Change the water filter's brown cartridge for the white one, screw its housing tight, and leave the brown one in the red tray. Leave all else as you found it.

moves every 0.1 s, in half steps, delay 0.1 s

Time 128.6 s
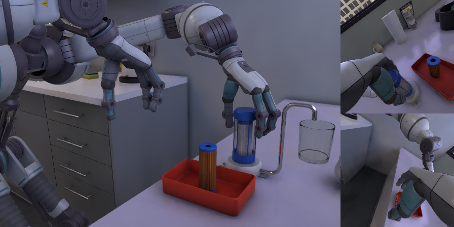C516 R476543416500600500573500569085t521505654i530611655m506611655e359492345 L545560429499600500430499571072t521489654i530395655m505396655e507494561

L501502497502400499500
L501498497504394498500e481468395
L499502498504392498500
L499500498504390498500e474490379
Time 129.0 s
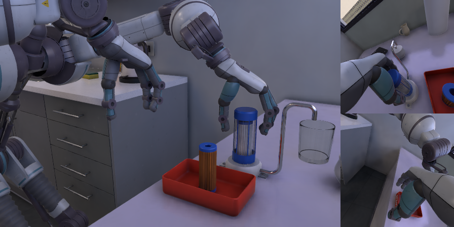C516 R476543416500600500573501569085t521505654i530611655m506611655e359492345 L546560429498600499400499509072t521489654i530395655m505396655e505490546

L499504498504388500500e467496371
L499502498504388500500t500498500i500501500m500502500e463504372
L497502499504390500500t500496500i500504500m500505500
L497498499504394500500t500496500m500505500
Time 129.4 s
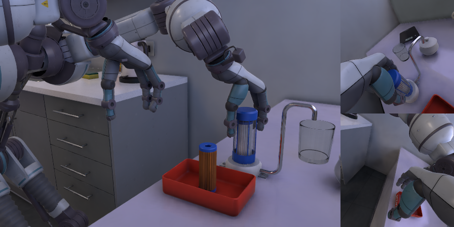C516 R476543416499600500573501569085t521505654i530611655m506611655e359492345 L546560429500600498423499436072t521488654i530396655m505396655e500490523

L498504501505412502500t500496500i500504500m500506500e469542409
L498504501503436503500t500496500i500505500m500506500e469514430
L498500501503466501500t500496500i500505500m500506500
Lt500496500i500505500m500506500
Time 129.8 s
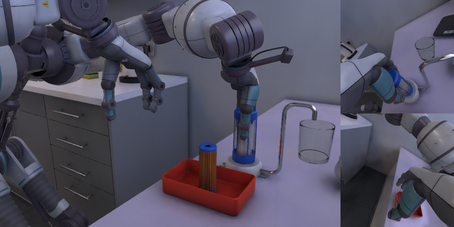C516 R476543416499600500573501569085t521505654i530611655m506611655e359492345 L546560429500600499476499403060t521483654i530401655m505404655e494496505

Lt500496500i500506500m500506500
Lt500496500i500506500m500506500
Lt500496500i500506500m500506500
L499502498500514500500t500499499i500502499m500501499
